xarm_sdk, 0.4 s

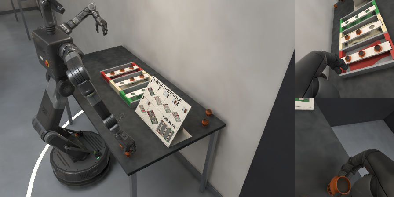R 25 -744 52, 0 0 -100, 38 -93 0, 29, tips 15 24 125, 24 67 126, 6 70 126, -10 41 57, -22 40 52. L 521 294 334, -1 0 -100, -20 98 0, 72, tips 15 -3 124, 24 -90 126, 6 -90 125, -10 -40 66, -21 -39 60. Base. Camera -545 -1579 1157, 53 61 -59, 76 -65 1
right.set_servo_cartesian([25.1, -743.6, 52.1, -179.8, 0.0, 22.3])
right.set_gripper_position(256)
right.move_thumb(14.6, 24.4, 125.0)
right.move_index(23.8, 66.6, 125.7)
right.move_middle(6.4, 70.1, 125.8)
right.move_ring(-9.7, 41.5, 57.3)
right.move_little(-21.5, 40.4, 52.0)
left.set_servo_cartesian([521.2, 294.3, 333.9, 179.9, -0.3, -168.3])
left.set_gripper_position(635)
left.move_thumb(15.1, -3.2, 124.1)
left.move_index(24.0, -90.2, 125.7)
left.move_middle(6.1, -89.8, 124.9)
left.move_ring(-9.8, -39.9, 65.9)
left.move_little(-21.1, -39.4, 59.9)
base.move(0.0, 0.0, 0.0)

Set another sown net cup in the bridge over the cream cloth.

right.set_servo_cartesian([28.5, -737.3, 106.4, -180.0, -0.1, 22.5])
right.set_gripper_position(125)
right.move_thumb(15.5, 35.6, 122.9)
right.move_index(22.9, 61.6, 124.5)
right.move_middle(6.3, 63.7, 123.6)
right.move_ring(-9.8, 41.9, 56.4)
right.move_little(-21.5, 41.4, 50.9)
left.set_servo_cartesian([521.1, 294.9, 333.8, 179.9, -0.3, -168.3])
left.move_thumb(15.1, -2.9, 124.1)
left.move_index(23.9, -90.8, 125.6)
left.move_middle(6.1, -90.4, 124.9)
left.move_ring(-9.8, -39.9, 65.8)
left.move_little(-20.8, -39.5, 60.0)
base.move(-0.1, 0.0, 0.0)
